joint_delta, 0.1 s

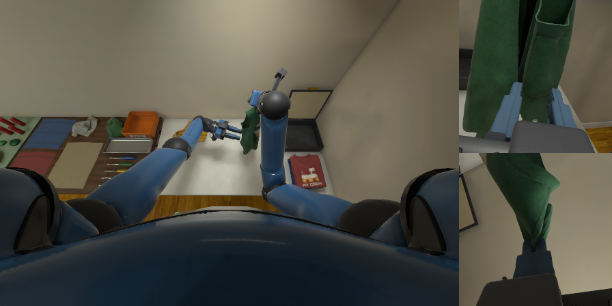R joints -17 19 134 -13 -103 -160, 568 -120 520, 78 0 -62, 13 98 17, 3. L joints -5 42 21 79 -94 -118, 560 -50 271, -24 -96 -14, -97 25 0, 34. Torso joints 840. Base. Head 0 63. Camera 94 0 966, 45 0 -89, 0 -100 0

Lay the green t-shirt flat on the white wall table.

R500500500500500500503 L493478541509512522500 B500500500
